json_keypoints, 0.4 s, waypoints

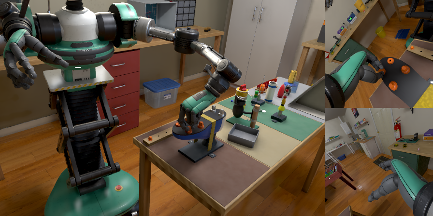R 527 -187 409, 63 56 -54, 70 -72 6, 96, tips 15 -12 123, 21 106 124, 4 106 125, -13 107 122, -28 104 102. L 567 219 167, -1 -1 -100, 21 98 -1, 6, tips 16 -37 124, 24 -56 124, 6 -58 125, -10 -41 57, -22 -42 51. Base. Camera 1136 -254 614, -75 47 -46, 51 86 5
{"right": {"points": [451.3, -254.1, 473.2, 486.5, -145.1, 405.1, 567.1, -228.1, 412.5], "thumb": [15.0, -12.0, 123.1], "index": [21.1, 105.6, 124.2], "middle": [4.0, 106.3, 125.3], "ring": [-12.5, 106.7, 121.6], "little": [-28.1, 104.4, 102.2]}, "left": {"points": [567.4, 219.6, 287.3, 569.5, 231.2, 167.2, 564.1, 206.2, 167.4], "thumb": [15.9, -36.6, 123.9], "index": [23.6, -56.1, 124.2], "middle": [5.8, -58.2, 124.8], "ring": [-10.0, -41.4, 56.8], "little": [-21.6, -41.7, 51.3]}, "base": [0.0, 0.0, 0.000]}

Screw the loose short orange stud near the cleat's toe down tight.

{"right": {"points": [451.3, -254.9, 473.0, 486.4, -145.8, 405.1, 567.1, -228.8, 412.4]}, "left": {"points": [568.1, 217.7, 287.9, 570.9, 226.5, 167.8, 562.6, 208.3, 168.0], "thumb": [16.7, -51.7, 118.9], "index": [22.3, -51.3, 122.5], "middle": [5.6, -50.7, 121.7], "ring": [-10.0, -42.7, 55.9], "little": [-21.0, -41.2, 51.6]}, "base": [-0.1, 0.1, 0.000]}
